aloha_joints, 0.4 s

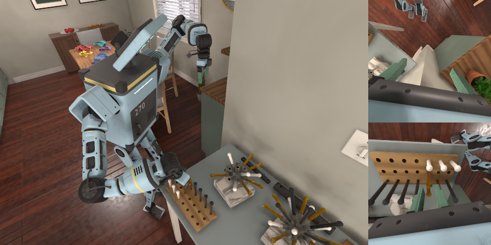R joints 47 51 -41 110 70 -89 -30, 424 -263 937, 8 25 -96, -96 29 0, 27. L joints -12 128 40 120 126 -83 48, 340 291 1216, 0 0 -100, 0 100 0, 110. Torso joints 507. Base. Camera 678 -714 1742, -34 69 -64, 92 39 -6
[-0.201, 2.234, 0.695, 2.096, 2.204, -1.442, 0.838, 1.00, 0.822, 0.898, -0.717, 1.928, 1.228, -1.557, -0.526, 0.24, 0.507, 0.000, 0.000, 0.000]

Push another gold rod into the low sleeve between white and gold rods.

[-0.201, 2.234, 0.694, 2.096, 2.204, -1.442, 0.838, 1.00, 0.811, 0.877, -0.738, 1.907, 1.192, -1.539, -0.530, 0.24, 0.507, 0.000, 0.000, 0.000]
